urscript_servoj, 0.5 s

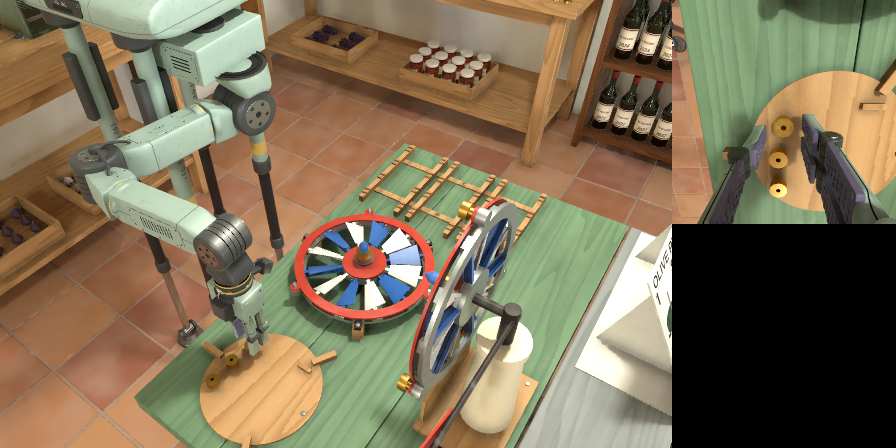R joints 103 94 -84 102 -85 95 -88, 542 -393 54, 0 0 -100, 100 -3 0, 38. Torso joints 618. Base. Camera 1052 -776 907, -44 58 -69, 82 56 -5
servoj([1.7902, 1.6393, -1.4649, 1.7852, -1.4842, 1.6547, -1.5377])
rq_move(175)
set_torso([0.618])
set_base([0.000, 0.000, 0.0000])

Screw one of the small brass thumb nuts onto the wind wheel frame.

servoj([1.7906, 1.6148, -1.4997, 1.7921, -1.5161, 1.6290, -1.5317])
